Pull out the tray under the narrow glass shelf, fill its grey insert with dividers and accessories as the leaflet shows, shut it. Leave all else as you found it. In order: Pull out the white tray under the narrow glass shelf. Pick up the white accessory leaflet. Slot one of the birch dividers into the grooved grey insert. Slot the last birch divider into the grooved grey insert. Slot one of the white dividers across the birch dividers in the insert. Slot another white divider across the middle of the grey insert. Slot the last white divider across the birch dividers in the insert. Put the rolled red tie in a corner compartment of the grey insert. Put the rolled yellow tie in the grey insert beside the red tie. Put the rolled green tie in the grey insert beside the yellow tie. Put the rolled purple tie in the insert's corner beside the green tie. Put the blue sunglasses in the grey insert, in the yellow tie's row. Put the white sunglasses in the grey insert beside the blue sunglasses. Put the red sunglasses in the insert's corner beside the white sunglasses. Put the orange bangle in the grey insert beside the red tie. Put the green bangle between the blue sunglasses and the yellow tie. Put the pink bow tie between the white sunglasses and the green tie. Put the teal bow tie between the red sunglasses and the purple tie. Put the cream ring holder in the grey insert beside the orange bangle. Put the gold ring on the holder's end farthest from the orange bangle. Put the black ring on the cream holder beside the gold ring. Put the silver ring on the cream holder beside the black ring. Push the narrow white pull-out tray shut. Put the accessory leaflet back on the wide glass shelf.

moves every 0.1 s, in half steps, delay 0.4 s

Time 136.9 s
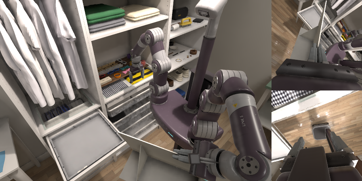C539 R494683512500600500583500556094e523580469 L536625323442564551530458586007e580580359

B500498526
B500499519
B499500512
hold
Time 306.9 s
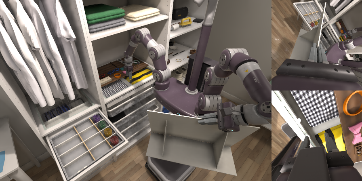C539 R477707566497600502456497590053e509599529 L563625360436564544519458589007e602581402

R494498527503492501500
hold
R501496497
B501499500
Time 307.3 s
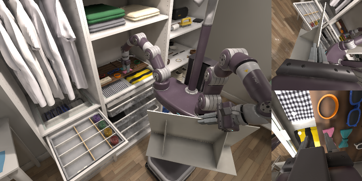C539 R470707593498600501435498576053e504613544 L563625360436564544519458589007e602581402

B505493500
B513481500
B521469501
B528460501
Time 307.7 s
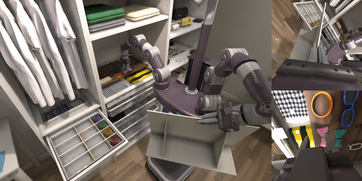C539 R469707596498600502432497574053e504615546 L563625360436563544519458589007e602581402

B531455501
B531455501
B527461501
B521471501
